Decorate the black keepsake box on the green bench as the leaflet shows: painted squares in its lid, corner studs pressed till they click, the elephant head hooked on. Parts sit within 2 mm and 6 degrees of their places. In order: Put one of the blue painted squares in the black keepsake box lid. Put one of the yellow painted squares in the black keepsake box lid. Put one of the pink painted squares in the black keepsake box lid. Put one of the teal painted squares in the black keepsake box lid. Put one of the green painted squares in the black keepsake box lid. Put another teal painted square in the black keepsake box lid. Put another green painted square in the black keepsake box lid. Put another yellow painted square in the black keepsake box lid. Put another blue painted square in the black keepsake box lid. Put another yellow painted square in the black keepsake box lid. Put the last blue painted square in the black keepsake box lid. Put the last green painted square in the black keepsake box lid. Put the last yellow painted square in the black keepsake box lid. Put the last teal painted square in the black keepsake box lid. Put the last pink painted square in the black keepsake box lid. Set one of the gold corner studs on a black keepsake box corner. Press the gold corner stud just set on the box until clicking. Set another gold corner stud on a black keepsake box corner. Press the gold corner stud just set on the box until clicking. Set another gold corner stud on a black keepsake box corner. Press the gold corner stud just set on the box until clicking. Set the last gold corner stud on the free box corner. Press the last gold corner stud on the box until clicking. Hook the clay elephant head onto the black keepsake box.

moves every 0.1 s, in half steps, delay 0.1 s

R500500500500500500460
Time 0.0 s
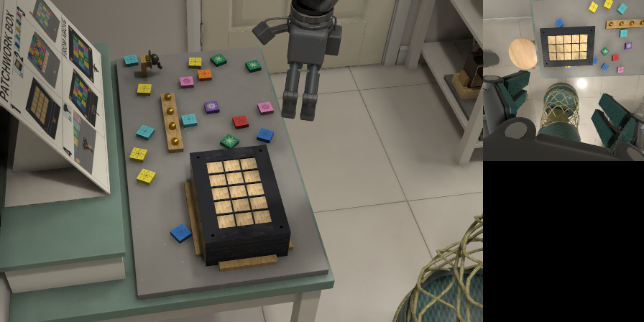C547 R531689465500600500515500599112e615608548

R499508514500502500460
R494520538500502500460
R491542561500504500460
R488562573500506500469
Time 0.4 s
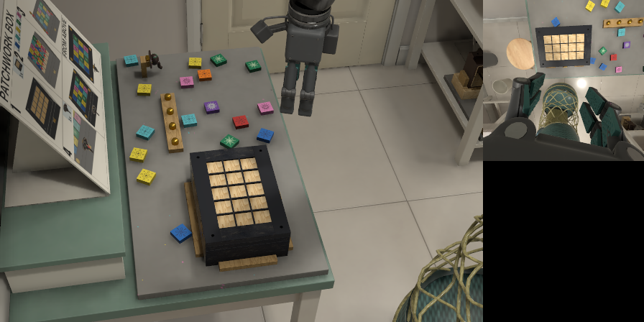C547 R530694472500600500516500599057e615608552

R488576575500508500500e491514549
R488578575500508500500e487518549
R488578577500508500500e488516545
R488576577500508500500e490516539
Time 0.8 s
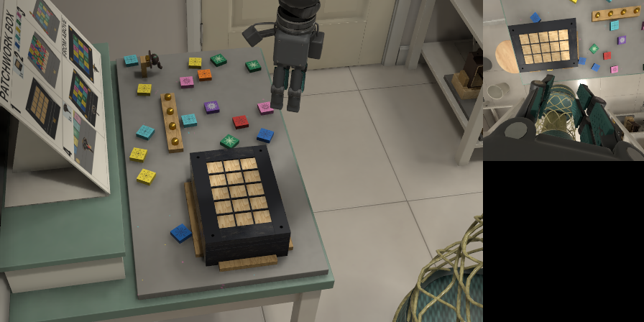C547 R528709486500600500521500598044e614611560

R488576575500508500500e488518539
R488578575502508500500e486520537
R488578577502508500500e486520537
R488576575500508500500e486522535
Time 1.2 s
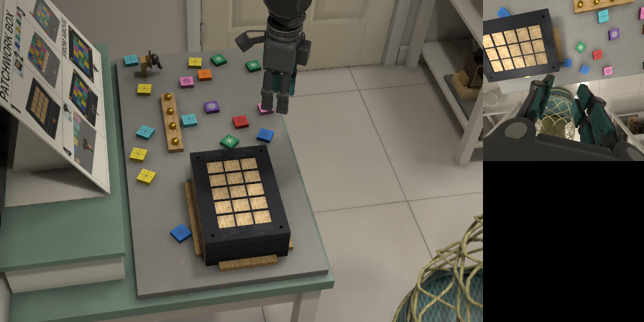C547 R525725503500600500527500596044e611615569

R490578573500508502500e484524533
R490580571502508502500e480526529
R493588554502506500500
R496592530500504500500
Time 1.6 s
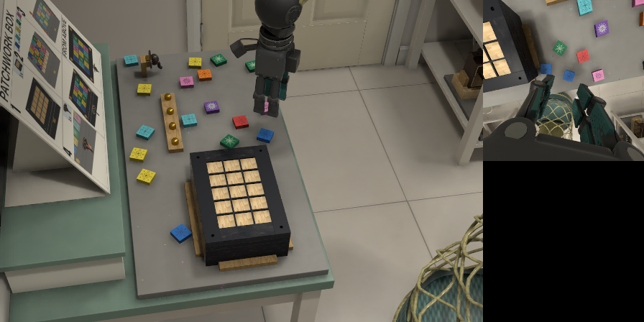C547 R523743518500600500533500594044e607620576

R499582510
R500564502e469520490
R500540500e480514493
R500516500e492506496
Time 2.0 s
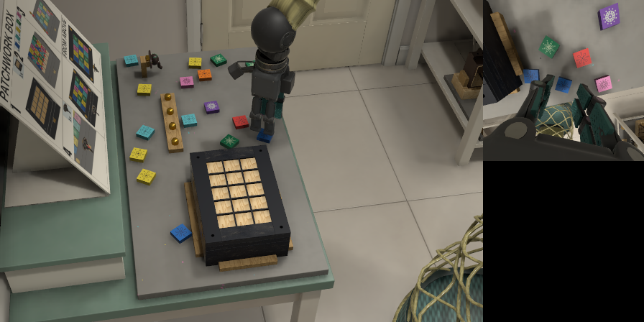C547 R522759521500600500534500594044e599626576

Re500500498
hold
hold
R500512500500502500500
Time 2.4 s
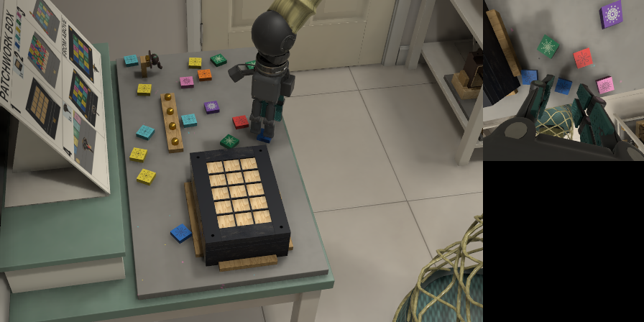C547 R522760521500600500534500594044e598627575

R502528498
R502534498500502500500
R500526500
R500516500
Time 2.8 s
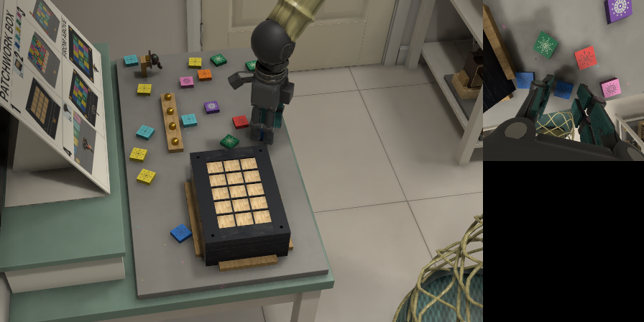C547 R522766521500600500535500594044e596628574

R500508498
R500504498e496504502
Re498504504
hold
